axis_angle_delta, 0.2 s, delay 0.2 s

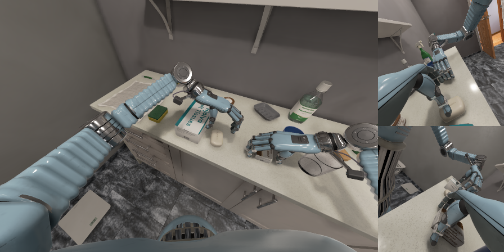R 334 -314 904, 0 0 -100, 39 92 1, 91, tips 16 36 127, 25 143 127, 6 143 128, -11 144 123, -27 147 106. L 436 -148 975, -18 1 -98, 26 96 -4, 80, tips 16 -41 127, 25 -137 128, 6 -137 127, -11 -138 122, -28 -141 106. Camera 121 -5 1357, 65 -4 -76, -6 -100 0

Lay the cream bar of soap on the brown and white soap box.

right position: 2.4 -1.2 0.0; rotation: -0.13 0.10 -0.99 2.0; gripper: 6.6; thumb: 0.0 1.2 0.1; index: 0.0 -1.3 0.0; middle: 0.0 -1.3 0.0; ring: 0.0 -1.3 0.0; little: 0.0 -1.2 0.0
left position: 0.0 0.0 0.0; gripper: 8.0; thumb: 0.0 0.0 0.0; index: 0.0 -0.1 0.0; middle: 0.0 0.0 0.0; ring: 0.0 0.0 0.0; little: 0.0 0.0 0.0
